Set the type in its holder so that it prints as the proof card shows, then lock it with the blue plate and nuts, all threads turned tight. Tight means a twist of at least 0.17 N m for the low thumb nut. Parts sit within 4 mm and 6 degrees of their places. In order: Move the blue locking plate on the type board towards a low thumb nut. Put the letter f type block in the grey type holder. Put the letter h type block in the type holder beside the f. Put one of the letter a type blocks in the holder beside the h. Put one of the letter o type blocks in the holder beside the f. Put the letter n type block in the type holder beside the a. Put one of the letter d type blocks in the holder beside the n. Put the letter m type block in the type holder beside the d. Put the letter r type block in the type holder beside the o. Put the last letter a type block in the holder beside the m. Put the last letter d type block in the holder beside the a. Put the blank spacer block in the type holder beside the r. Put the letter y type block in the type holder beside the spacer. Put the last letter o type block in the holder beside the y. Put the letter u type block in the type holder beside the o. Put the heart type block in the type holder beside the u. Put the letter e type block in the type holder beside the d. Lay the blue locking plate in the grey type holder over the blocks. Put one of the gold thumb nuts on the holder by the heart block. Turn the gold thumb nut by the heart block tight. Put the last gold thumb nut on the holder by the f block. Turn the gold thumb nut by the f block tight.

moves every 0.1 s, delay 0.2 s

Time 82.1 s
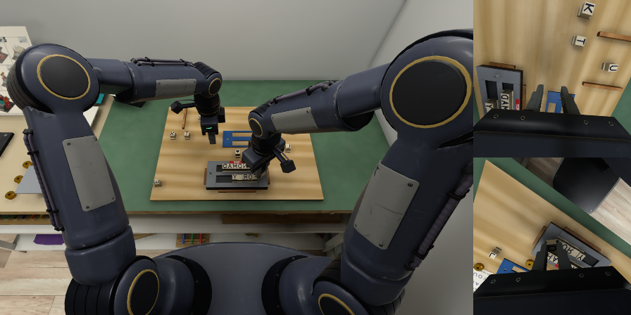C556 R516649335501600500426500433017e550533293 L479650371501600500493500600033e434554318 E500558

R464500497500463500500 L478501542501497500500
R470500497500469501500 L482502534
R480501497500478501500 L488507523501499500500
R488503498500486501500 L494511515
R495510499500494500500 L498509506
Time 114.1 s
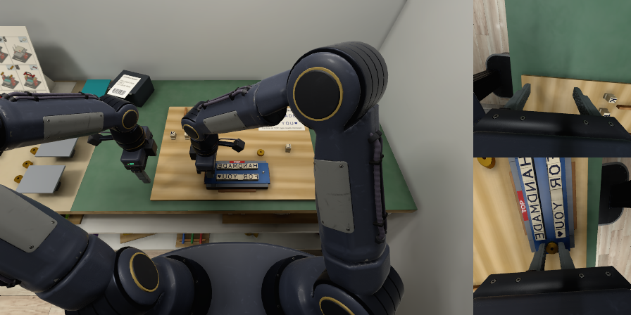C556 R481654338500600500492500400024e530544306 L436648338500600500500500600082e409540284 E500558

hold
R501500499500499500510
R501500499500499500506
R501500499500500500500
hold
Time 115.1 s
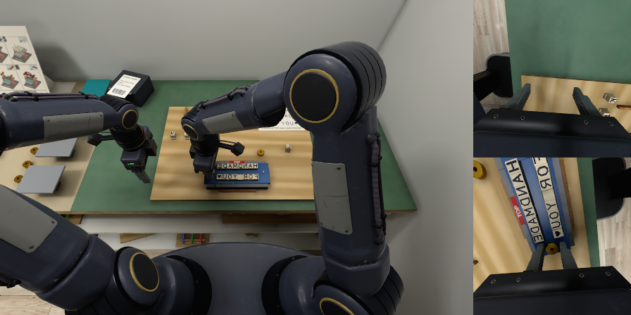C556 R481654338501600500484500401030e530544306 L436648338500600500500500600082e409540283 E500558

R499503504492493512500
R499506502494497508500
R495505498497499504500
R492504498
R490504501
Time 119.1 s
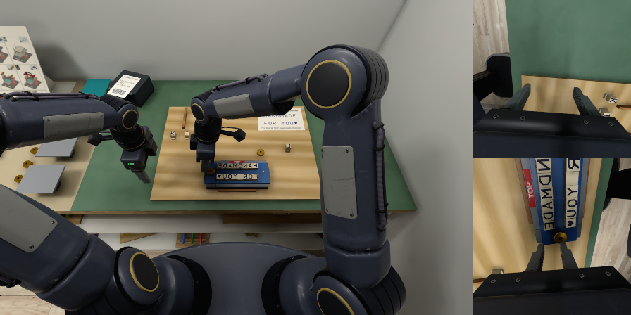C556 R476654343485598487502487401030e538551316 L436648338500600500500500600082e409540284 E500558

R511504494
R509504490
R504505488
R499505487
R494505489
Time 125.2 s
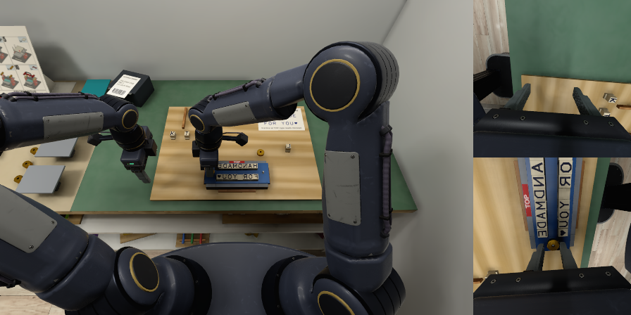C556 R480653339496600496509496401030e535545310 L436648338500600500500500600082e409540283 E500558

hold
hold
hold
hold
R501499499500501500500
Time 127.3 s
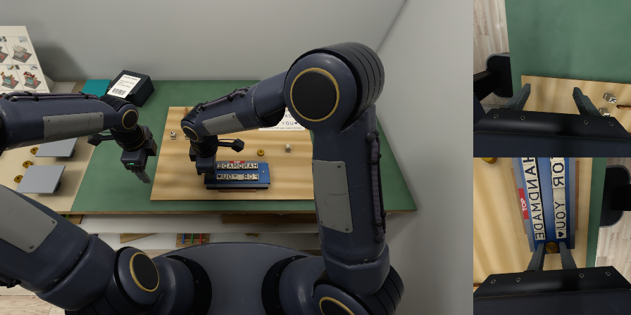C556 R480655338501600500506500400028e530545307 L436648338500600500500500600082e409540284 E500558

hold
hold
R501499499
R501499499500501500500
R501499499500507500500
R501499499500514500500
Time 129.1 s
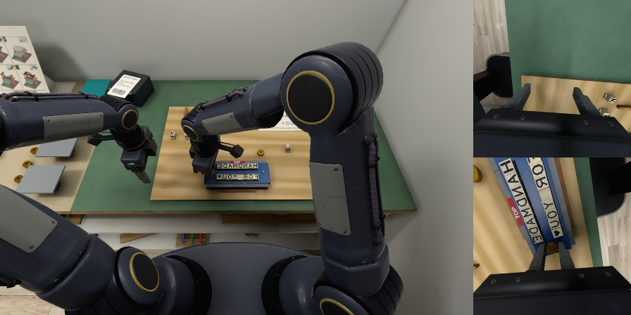C556 R480655338500600500478500403024e528544305 L436648338500600500500500600082e409540283 E500558

R501499499500500500500
hold
R501496499
R501491499
R504488501500499500509
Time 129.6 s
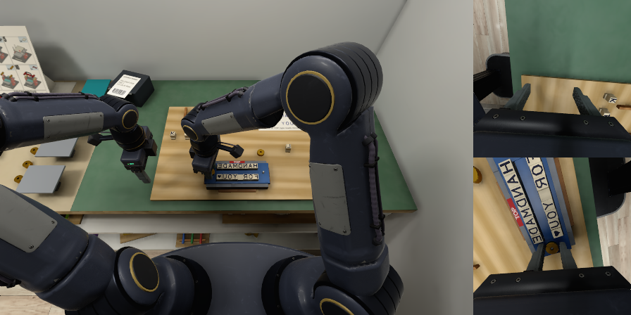C556 R480655338501600500477500403029e528544305 L436648338500600500500500600082e409540284 E500558

R509488504500497500500
R521491511500493500500
R534495517500489500500
R544498522500486500500
R547500524500485500500
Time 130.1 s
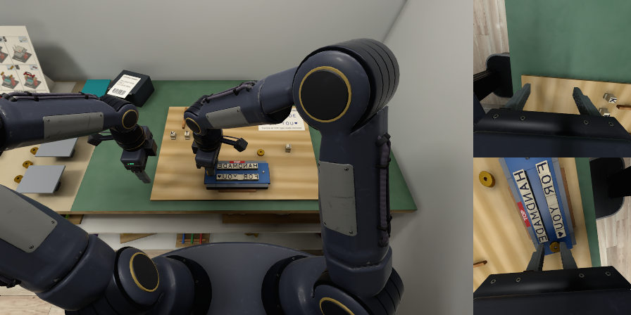C556 R484651340501600500482500402036e533542305 L436648338500600500500500600082e409540284 E500558

R549499525500484500500
R549499525500484500500
R545499523501485500500
R539500519501488500500
R529504514500491500500
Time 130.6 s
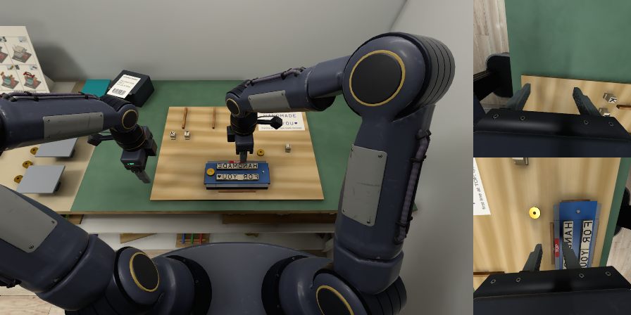C556 R507650353500600500508499400038e550543308 L436648338500600500500500600082e409540283 E500558

R518510509500494500500
R510512504
hold
hold
R500499499
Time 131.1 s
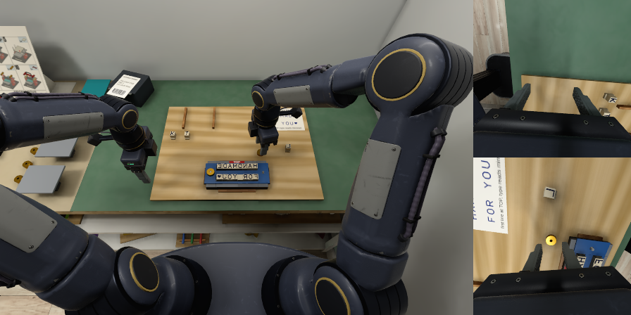C556 R521654360500600500523500403038e558545311 L436648338500600500500500600082e409540283 E500558

hold
R500505500
R500514501
R500518501
R500515500
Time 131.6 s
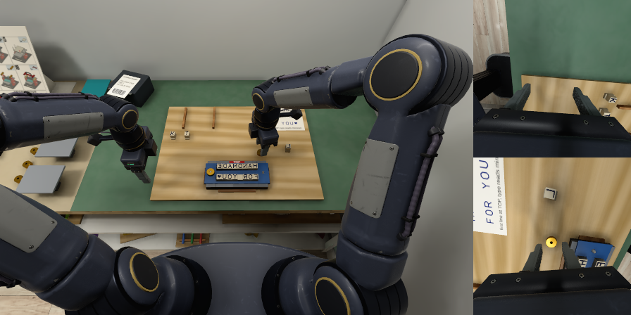C556 R521655360500600500523500403038e557546312 L436648338500600500500500600082e409540283 E500558

R501509499
R501504499500499500500
hold
hold
R500499499
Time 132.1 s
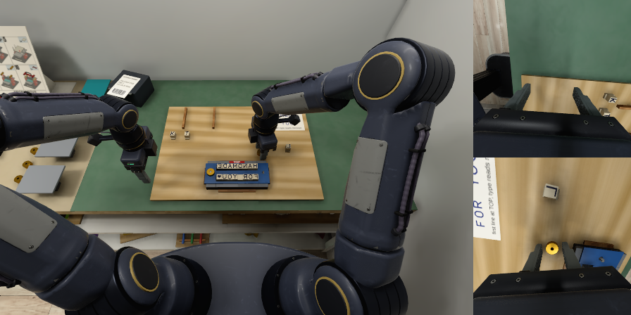C556 R521661360500600500524500403038e556549315 L436648338500600500500500600082e409540283 E500558

hold
hold
R500499499
hold
R500499499
hold
hold
R500499499500500500462
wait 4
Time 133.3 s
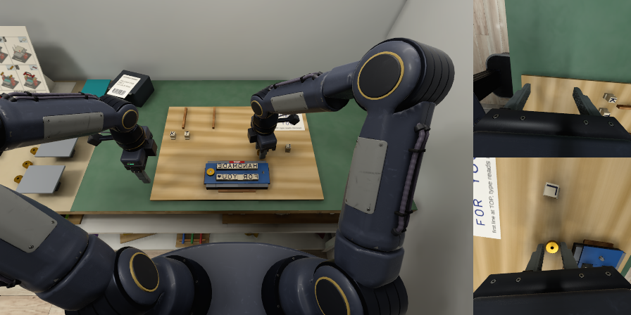C556 R520661360500600500524500403025e556549315 L436648338500600500500500600082e409540283 E500558

hold
R501492499
R501478499
R500470485
R501474461
R502486445
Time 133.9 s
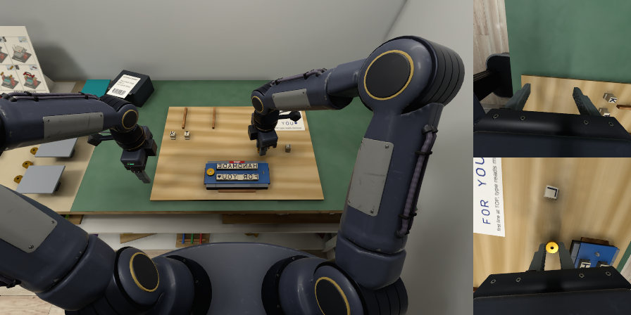C556 R521656360500600500524500403024e557547313 L436648338500600500500500600082e409540283 E500558

R502499446
R501506462
R501505482
R501501495
hold
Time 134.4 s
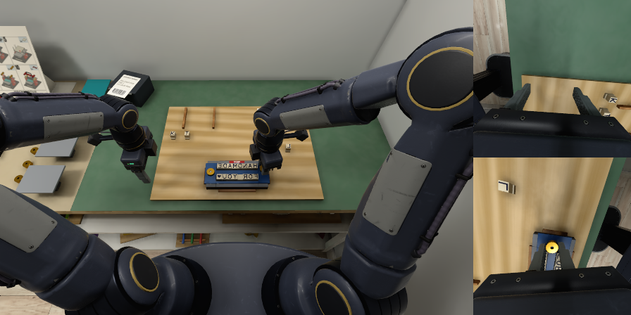C556 R521652339500600500524500403024e560537301 L436648338500600500500500600082e409540284 E500558

hold
R500501499
R500502499
R500504499
R500504499500502500500
R500503499500508500500
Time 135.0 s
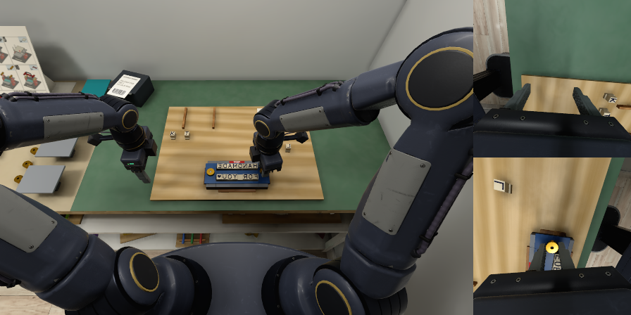C556 R521653338500600500524500403024e560538301 L436648338500600500500500600082e409540284 E500558

R500501499501515500500
R500501499501519500500
R500501499500520500500
R500501499500520500500
R501501500500519500500
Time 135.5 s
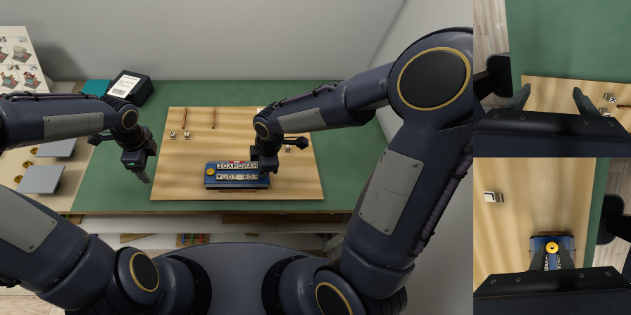C556 R521654338501600500503500400024e558537301 L436648338500600500500500600082e409540284 E500558

R501501499500512500500
hold
hold
R500501499500500500510
R500501499500500500505
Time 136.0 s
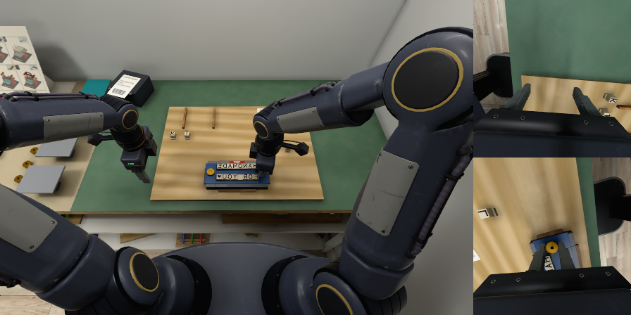C556 R521654338501600500482500402024e556537300 L436648338500600500500500600082e409540284 E500558

hold
hold
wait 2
R501498499
R502494499500495500500
R502491500499490500500
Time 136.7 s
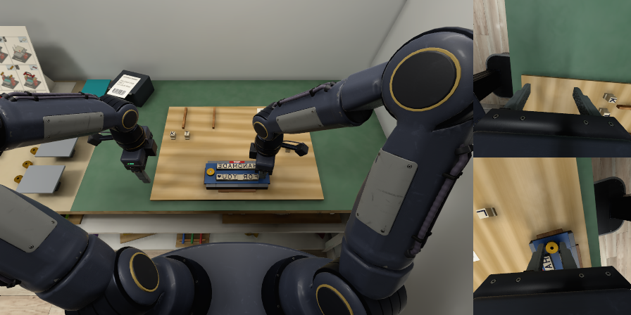C556 R521655338501600500482500402029e555537300 L436648338500600500500500600082e409540284 E500558

R503494502495487495500
R504499504491487489500
R502504504491492489500
R501506502494497492500
R499505503e487506509
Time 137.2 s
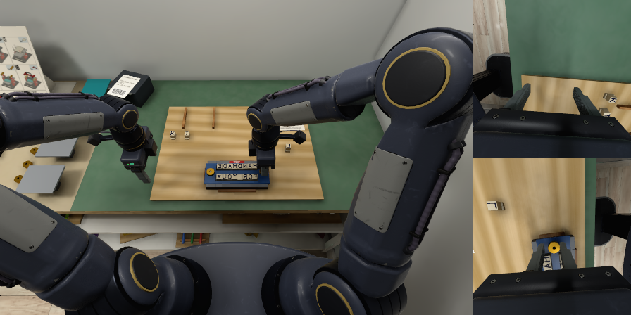C556 R522653340510599492499492400029e555538303 L436648338500600500500500600082e409540284 E500558

R497505506499500499500
R498504509
R502504510
R508504508
R511504506
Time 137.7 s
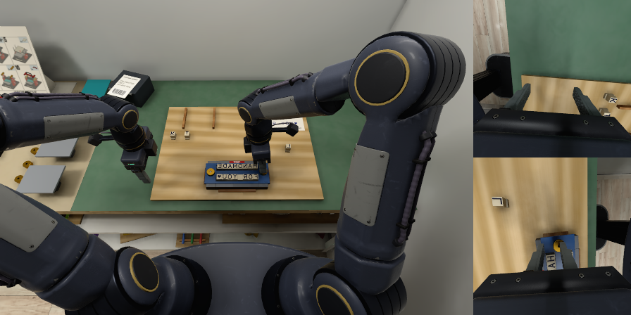C556 R521654342515598487500486401030e550542308 L436648338500600500500500600082e409540284 E500558

R513504501
R512504496
R510504491
R506504487
R501505487
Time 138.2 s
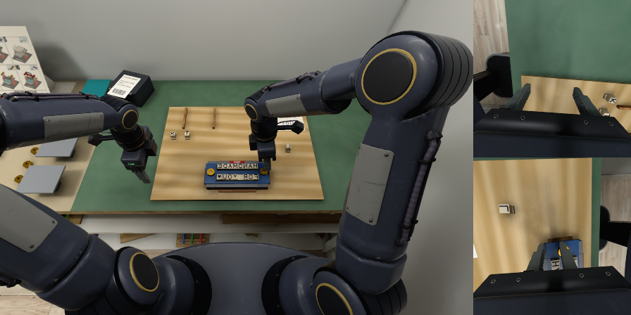C556 R525653344515598488500487401029e552542308 L436648338500600500500500600082e409540284 E500558

R496505488
R492505492
R490505495
R490505501
R492505505
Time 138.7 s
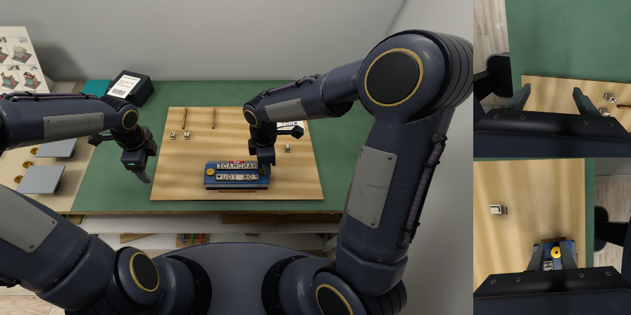C556 R523654340516598488500488401029e551540306 L435648338500600500500500600082e409540284 E500558

R496504509
R502504510
R507504508
R511504506
R513504501
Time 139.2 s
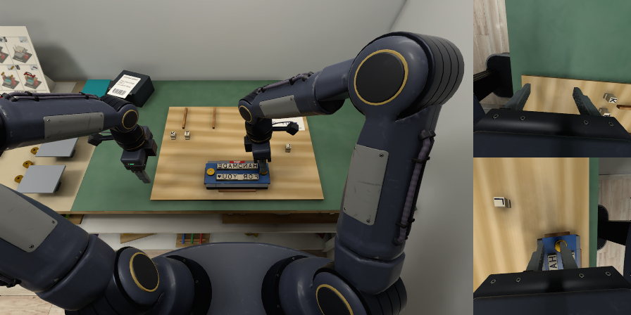C556 R522654344515598487500487401030e550542308 L436648338500600500500500600082e409540284 E500558

R513504496
R509504491
R506505488
R501505487
R496505487
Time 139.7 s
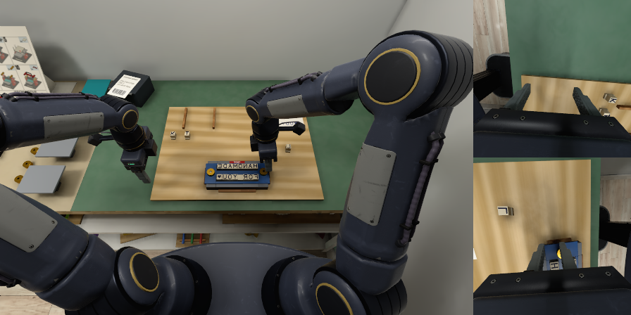C556 R525654343515598488500488401029e553542307 L436648338500600500500500600082e409540284 E500558

R492505491
R490505496
R490505501
R492505506
R496504509
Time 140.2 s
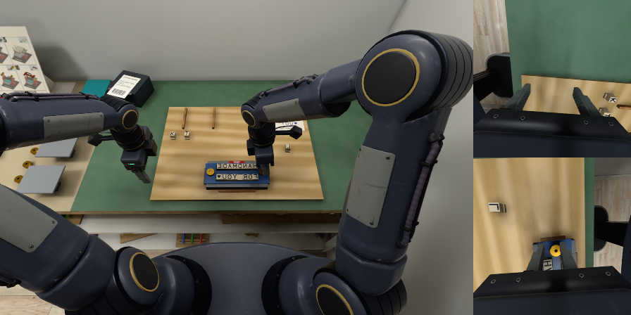C556 R523654340516598487500487401029e551541306 L435648338500600500500500600082e409540284 E500558

R501504510
R507504508
R511504506
R513504500
R512504495
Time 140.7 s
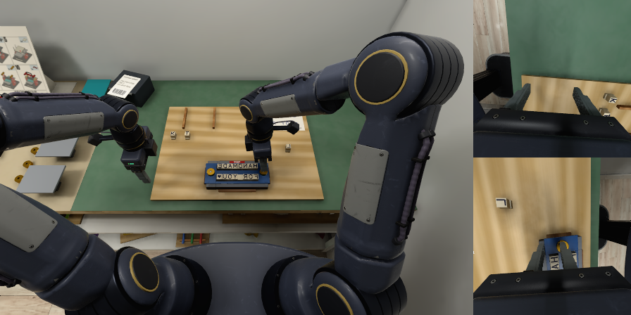C556 R522654344515598487500487401030e550543309 L436648338500600500500500600082e409540284 E500558

R509504491
R506505488
R501505487
R496505487
R492505491
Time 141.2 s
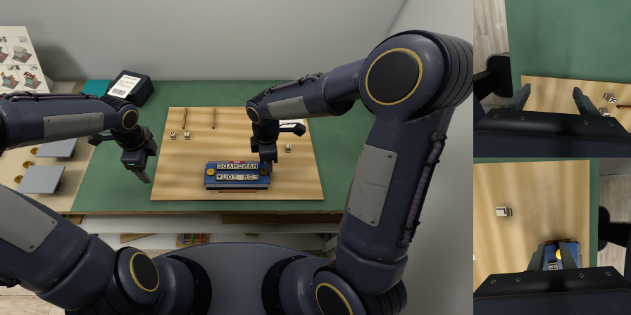C556 R525654342515598488500488401029e553541307 L436648338500600500500500600082e409540284 E500558

R490505495
R491505501
R492505506
R496505509
R501504510
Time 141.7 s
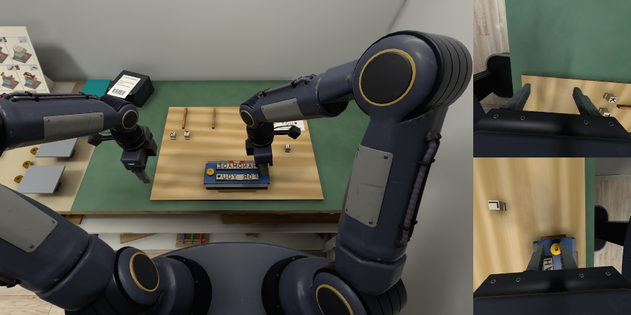C556 R522654341516598487500487401030e550541307 L436648338500600500500500600082e409540284 E500558

R508504508
R511504506
R513504500
R512504495
R510504491
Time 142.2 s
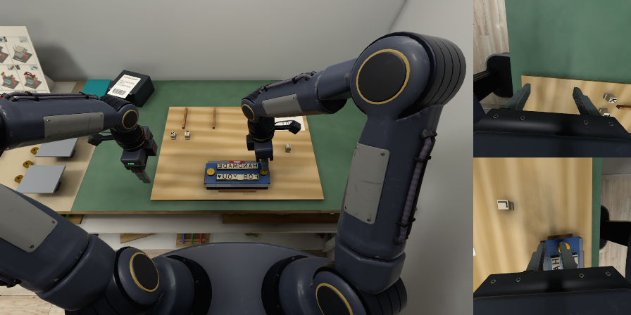C556 R523654345515598487500487401029e551543309 L436648338500600500500500600082e409540284 E500558

R506505488
R501505487
R496505488
R492505492
R490505496
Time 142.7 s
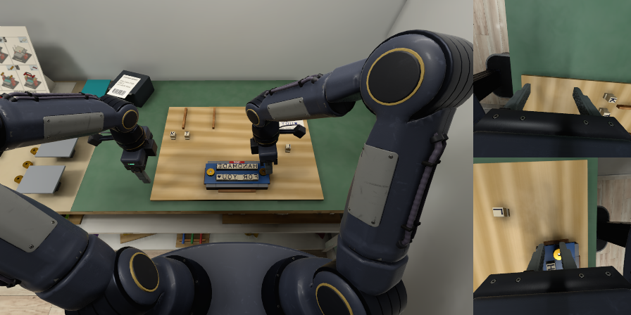C556 R525654341515598488499488401029e553541306 L436648338500600500500500600082e409540284 E500558

R490505501
R492505505
R496505509
R501504510
R507504508
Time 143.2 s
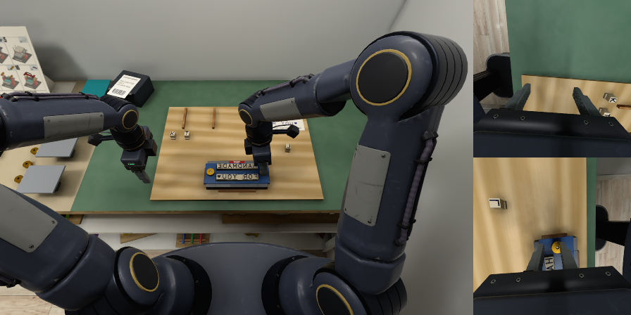C556 R521654342516598487500487401030e550542308 L436648338500600500500500600082e409540284 E500558

R511504505
R512504501
R513505496
R510504491
R506505488
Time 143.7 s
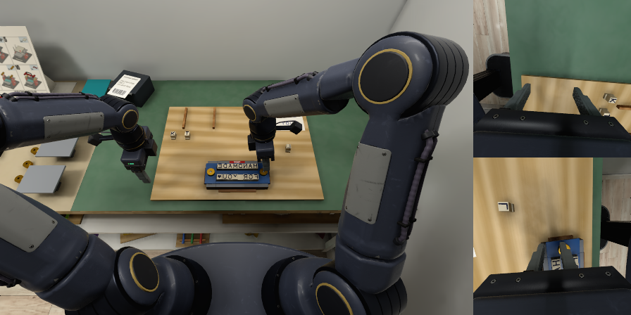C556 R524654344515598487500487401029e552543309 L436648338500600500500500600082e409540284 E500558

R501505487
R496505488
R492505491
R490505495
R492505497
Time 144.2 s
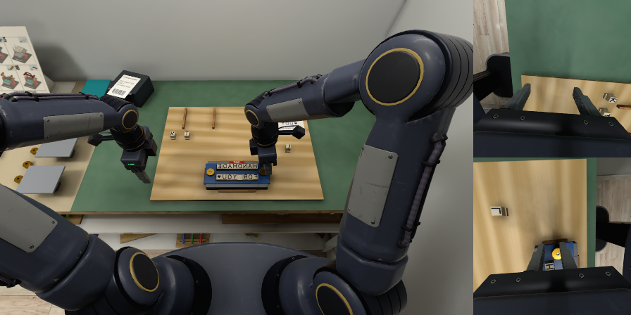C556 R524654341515598488500488401029e552541306 L436648338500600500500500600082e409540284 E500558

hold
hold
hold
R497504502
R495504505
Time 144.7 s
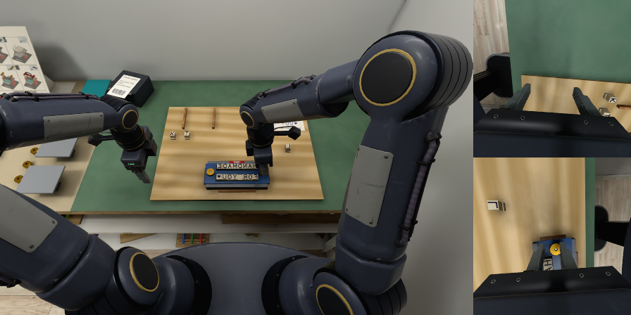C556 R522654340516598487500487401029e551541307 L435648338500600500500500600082e409540284 E500558

R497504509
R502504510
R507504508
R510504506
R513504502
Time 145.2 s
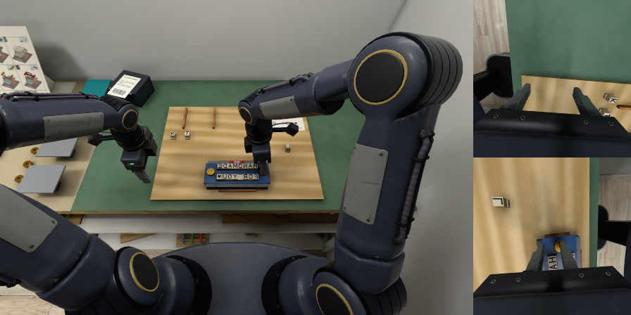C556 R522654343515598487500486401030e550543309 L436648338500600500500500600082e409540284 E500558

R513505497
R511505491
R507505488
R502505487
R498505488
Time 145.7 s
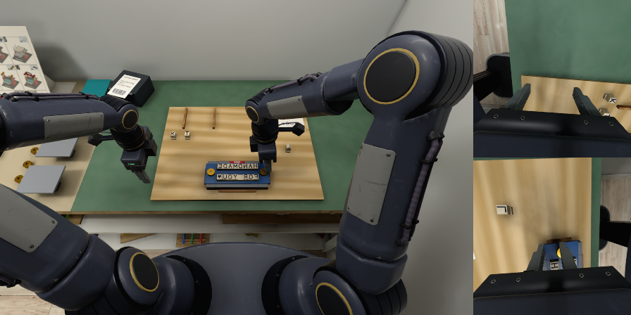C556 R525654343514598488499488401029e553542308 L436648338500600500500500600082e409540284 E500558

R493505491
R491505494
R492505497
hold
hold
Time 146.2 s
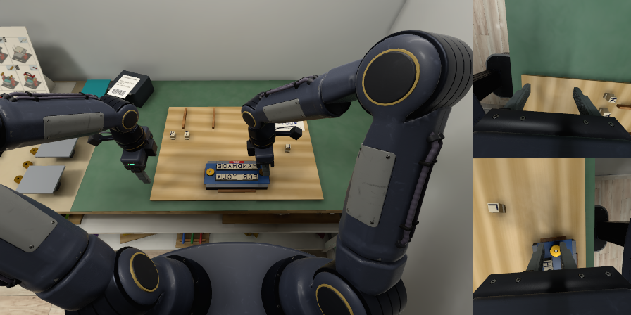C556 R523654340516598487500487401029e551541307 L435648338500600500500500600082e409540284 E500558

R498500500
R497496499503500502500
R496496497508494510500
R497498494511488516500
R499502494508485513500
R499506497504485506471
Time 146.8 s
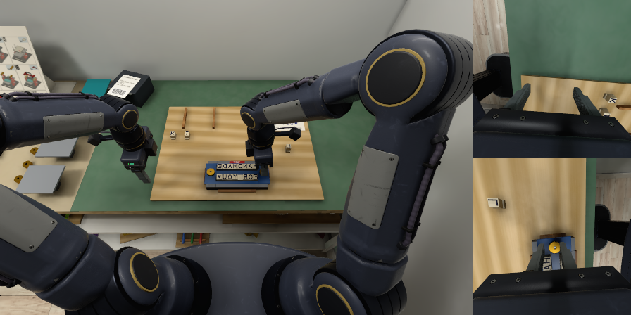C556 R522654339511599492504491400029e553539304 L436648338500600500500500600082e409540283 E500558

R500505500501490501500
R500502499 L500500500
hold
R500500499500501500500
R501500499500507500500
